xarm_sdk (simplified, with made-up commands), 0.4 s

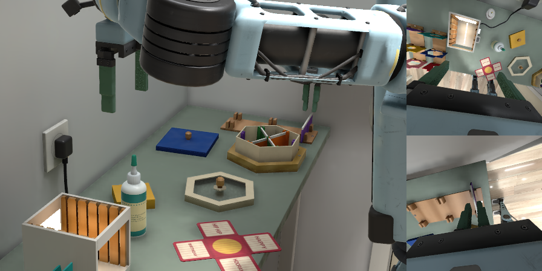R 291 -577 80, -1 1 -100, -100 0 1, 14. L 455 213 324, 0 0 -100, 0 -100 0, 110. Base. Camera 12 1142 661, 30 -88 -37, -94 -33 4
right.set_servo_cartesian([290.6, -577.5, 80.4, 179.7, 0.3, -89.8])
right.set_gripper_position(105)
left.set_servo_cartesian([455.2, 213.2, 324.0, 180.0, 0.0, 0.1])
left.set_gripper_position(850)
base.move(0.0, 0.0, 0.0)

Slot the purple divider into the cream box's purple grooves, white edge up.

right.set_servo_cartesian([290.7, -576.3, 74.2, 179.7, 0.1, -89.9])
left.set_servo_cartesian([455.3, 213.4, 324.1, 180.0, 0.0, 0.1])
base.move(0.0, 0.1, 0.0)
